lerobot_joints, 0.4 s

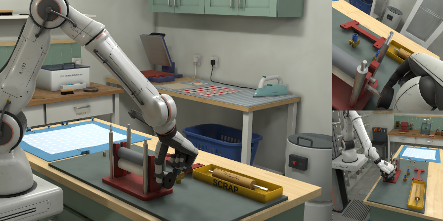R joints 35 17 122 49 40 -96, 532 -172 94, -6 19 -98, 99 10 -5, 30, tips 19 33 176, 21 104 178, 9 64 89, -15 61 79, -31 60 72. Torso joints 578. Base. Camera -561 -1324 660, 67 71 -21, 73 -68 1
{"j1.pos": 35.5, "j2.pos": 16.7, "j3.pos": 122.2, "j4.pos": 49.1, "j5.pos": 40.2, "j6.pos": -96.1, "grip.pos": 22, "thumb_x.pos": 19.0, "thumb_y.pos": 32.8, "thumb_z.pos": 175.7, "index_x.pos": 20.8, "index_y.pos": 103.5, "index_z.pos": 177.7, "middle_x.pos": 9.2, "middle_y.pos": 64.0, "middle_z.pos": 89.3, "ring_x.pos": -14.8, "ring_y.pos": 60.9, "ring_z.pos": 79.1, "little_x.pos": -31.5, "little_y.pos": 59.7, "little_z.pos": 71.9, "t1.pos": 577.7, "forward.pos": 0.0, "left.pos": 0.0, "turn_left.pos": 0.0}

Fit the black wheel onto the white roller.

{"j1.pos": 36.6, "j2.pos": 16.7, "j3.pos": 123.6, "j4.pos": 52.7, "j5.pos": 40.1, "j6.pos": -94.3, "grip.pos": 11, "thumb_x.pos": 24.0, "thumb_y.pos": 58.8, "thumb_z.pos": 169.7, "index_x.pos": 24.8, "index_y.pos": 75.2, "index_z.pos": 170.8, "middle_x.pos": 9.3, "middle_y.pos": 63.5, "middle_z.pos": 89.6, "ring_x.pos": -14.3, "ring_y.pos": 60.6, "ring_z.pos": 79.4, "little_x.pos": -30.6, "little_y.pos": 59.3, "little_z.pos": 72.3, "t1.pos": 577.7, "forward.pos": -0.1, "left.pos": 0.1, "turn_left.pos": 0.0}
